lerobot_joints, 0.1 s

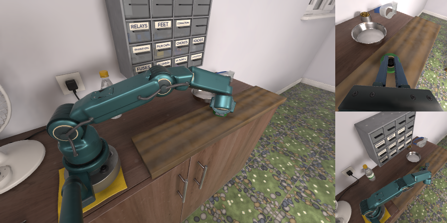R joints 18 65 45 59 45 97, 529 -43 65, 70 41 -59, 51 -86 0, 16. Camera 49 -328 421, 45 66 -60, 83 -56 0
{"j1.pos": 17.6, "j2.pos": 65.0, "j3.pos": 45.4, "j4.pos": 58.9, "j5.pos": 44.8, "j6.pos": 96.9, "grip.pos": 20}

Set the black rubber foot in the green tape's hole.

{"j1.pos": 17.5, "j2.pos": 64.7, "j3.pos": 46.4, "j4.pos": 59.4, "j5.pos": 44.0, "j6.pos": 96.5, "grip.pos": 69}
